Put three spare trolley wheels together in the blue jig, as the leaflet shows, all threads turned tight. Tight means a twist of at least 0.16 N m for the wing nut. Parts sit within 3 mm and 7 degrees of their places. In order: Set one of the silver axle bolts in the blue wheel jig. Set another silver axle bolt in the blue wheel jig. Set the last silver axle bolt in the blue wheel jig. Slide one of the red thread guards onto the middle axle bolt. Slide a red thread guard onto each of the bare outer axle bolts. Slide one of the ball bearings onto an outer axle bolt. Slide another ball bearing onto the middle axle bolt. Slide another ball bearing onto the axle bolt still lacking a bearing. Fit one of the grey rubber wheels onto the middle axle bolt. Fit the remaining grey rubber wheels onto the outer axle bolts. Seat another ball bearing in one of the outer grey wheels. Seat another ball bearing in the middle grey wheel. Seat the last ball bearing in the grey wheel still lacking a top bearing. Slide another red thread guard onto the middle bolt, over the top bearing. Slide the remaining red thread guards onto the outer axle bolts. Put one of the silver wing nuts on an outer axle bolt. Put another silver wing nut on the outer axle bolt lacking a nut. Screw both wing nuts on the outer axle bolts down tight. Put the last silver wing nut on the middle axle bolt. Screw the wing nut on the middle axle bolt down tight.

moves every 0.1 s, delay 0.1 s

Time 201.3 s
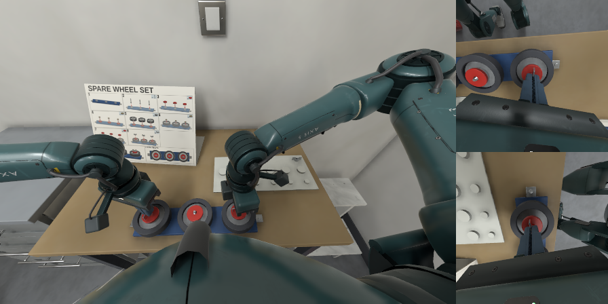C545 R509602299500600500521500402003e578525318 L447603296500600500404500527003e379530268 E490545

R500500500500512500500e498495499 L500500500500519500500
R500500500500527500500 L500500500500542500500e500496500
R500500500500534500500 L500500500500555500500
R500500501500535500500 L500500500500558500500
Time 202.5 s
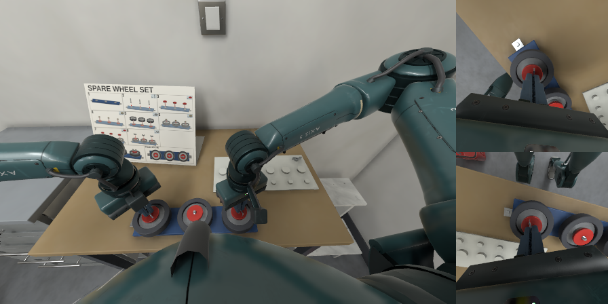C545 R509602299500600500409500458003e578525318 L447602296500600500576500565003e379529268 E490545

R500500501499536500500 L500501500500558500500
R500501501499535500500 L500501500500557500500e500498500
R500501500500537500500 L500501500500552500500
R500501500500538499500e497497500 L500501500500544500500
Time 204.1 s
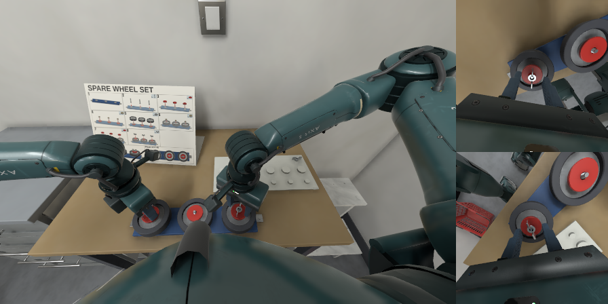C545 R509602299500600500416500554046e577524318 L447603296500600500581500441047e379528268 E490545

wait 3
R500499500
L500499500
R500498500 L500498500
R501493501 L500497500
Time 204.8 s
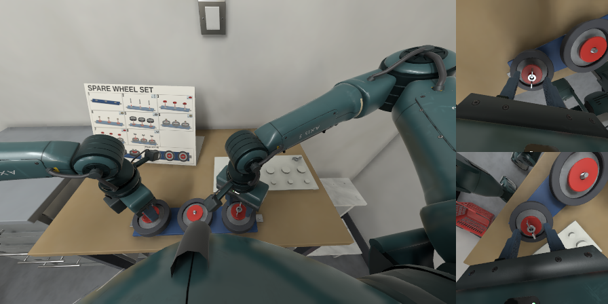C545 R509602299500600500416500554048e577524318 L447602296500600500581500441047e379528268 E490545

R503488503 L500496500
R513486513500498500500 L498493500
R526488524500495500500 L496489500
R537493534500492500500 L491488502500497500500
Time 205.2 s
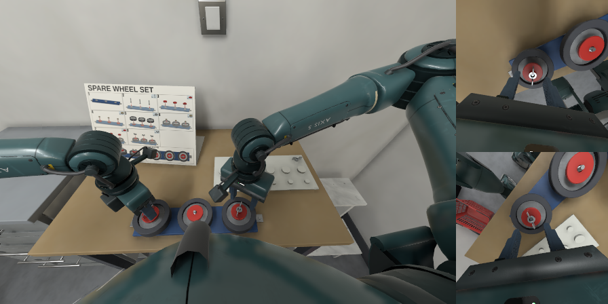C545 R513597303500600500415500552048e582522316 L446600296500600500581500441047e379527267 E490545

R542497540500490500500 L484490503500492500500
R544499542501487500500e542505475 L477493504500486500500e489497479
R545500542501485500500e536505475 L474495504500481500500
R545500542501485500500e528508478 L472497504500477500500
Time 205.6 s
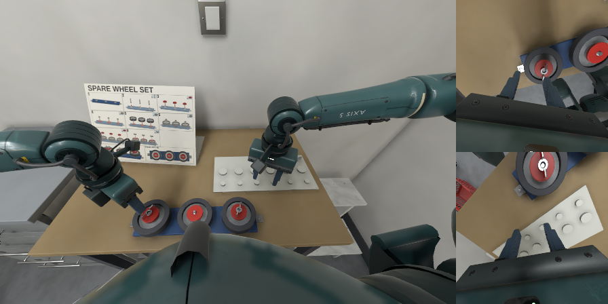C545 R532595320500600500407500537048e602524306 L438596297500600500589500455047e375526260 E490545

R546501543500485499500e523507481 L471499504500475500500
R545501542500484499500e518506484 L472500504500476500500
R545500542501484500500e512505488 L473499505500477500500
R545500543501485500500 L475499505499481501500
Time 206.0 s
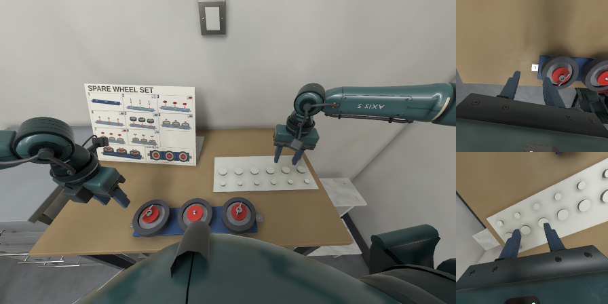C545 R552596339500600499401500515048e612527298 L426595299501600500599499490047e371528250 E490545

R545501543501487499500 L478499503499485501500
R539508537501489499500 L482499503500489500500
R531515530501492499500 L485499503501494500500
R519518519501495500500 L490500502500497500500
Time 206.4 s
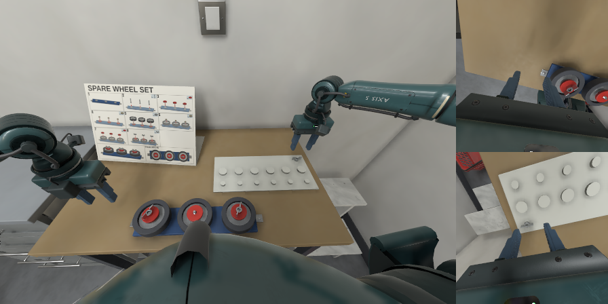C545 R571598355500600500400500497048e615529296 L417595301500600500599500511047e369530244 E490545

R507518508500497500500 L493500501
R500511501 L496500500
R499504500
hold
